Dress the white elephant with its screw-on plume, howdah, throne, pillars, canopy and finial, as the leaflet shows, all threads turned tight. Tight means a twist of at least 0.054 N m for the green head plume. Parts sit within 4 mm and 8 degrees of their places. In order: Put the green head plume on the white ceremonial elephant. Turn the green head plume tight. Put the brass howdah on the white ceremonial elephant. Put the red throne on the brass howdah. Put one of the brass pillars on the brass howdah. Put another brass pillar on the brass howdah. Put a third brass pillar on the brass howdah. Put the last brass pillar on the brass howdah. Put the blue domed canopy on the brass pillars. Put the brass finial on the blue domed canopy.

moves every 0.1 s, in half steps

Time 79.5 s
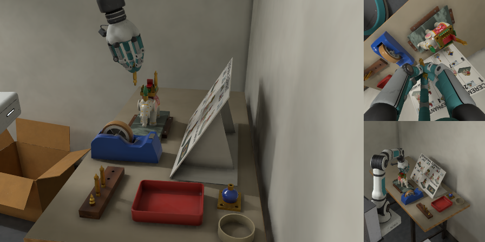C524 R464573518527596507596474491008t500488647i511496646m508509647r493509647l489496647e366478459

R515478601500494503500
R515486601501494501500
R515504598500494500500
R513522590500496500500
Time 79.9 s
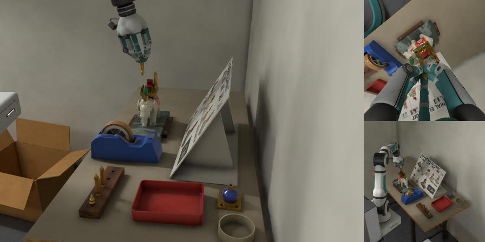C524 R467572540525597506597475495007t500488647i511496646m507509647r493509647l489496647e376483470

R508538567t501511493i490504494r509488491
R504548540
R501542516
R500532503
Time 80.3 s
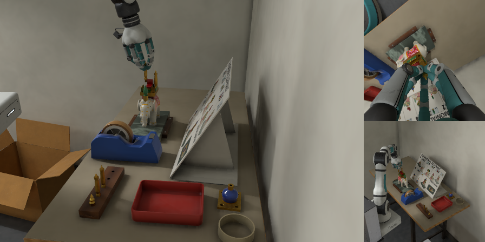C524 R469582549525597507597475495007t500488646i511496646m508509647r493509647l490496647e382488478

R497518497
R497508497
hold
R499500499
